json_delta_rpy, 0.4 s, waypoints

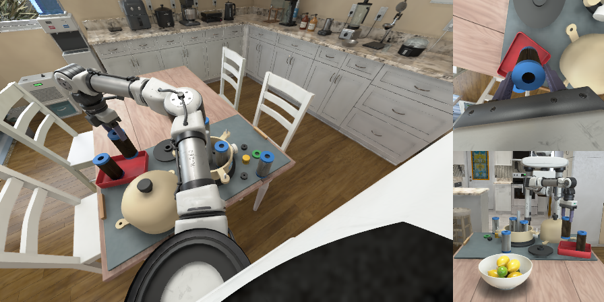R 842 155 234, 1 0 -100, -80 -60 0, 59. Base. Head -27 49. Camera 240 -35 652, 58 -30 -75, -45 -89 0

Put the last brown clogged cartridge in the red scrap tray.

{"arm": {"position": {"x": 11.1, "y": 14.0, "z": -77.8}, "rotation": {"roll": 0.0, "pitch": -0.3, "yaw": 0.0}, "grip": 0.45}, "head": {"pan": 0.1, "tilt": 0.0}}
